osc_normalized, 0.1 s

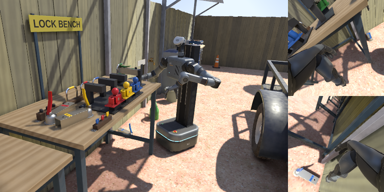R 472 -519 534, 0 0 -100, 94 35 1, 88, tips 17 -6 124, 28 99 125, 6 99 124, -17 98 121. L 448 340 802, 0 0 -100, -70 71 0, 88, tips 17 6 123, 28 -99 125, 6 -99 125, -17 -99 121. Base. Camera 1695 1715 1437, -53 -78 -33, -83 55 3

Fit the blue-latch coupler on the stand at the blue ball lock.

[-0.003, -0.004, -0.021, 0.000, 0.000, 0.000, -0.82, 0.000, 0.000, 0.000, 0.000, 0.000, 0.000, 0.000, 0.000, 0.000, 0.000, 0.000, 0.000, 0.000, 0.000, -0.022, 0.000, 0.000, 0.000, -0.84, 0.000, 0.000, 0.000, 0.000, 0.000, 0.000, 0.000, 0.000, 0.000, 0.000, 0.000, 0.000, 0.000, 0.000, 0.000]
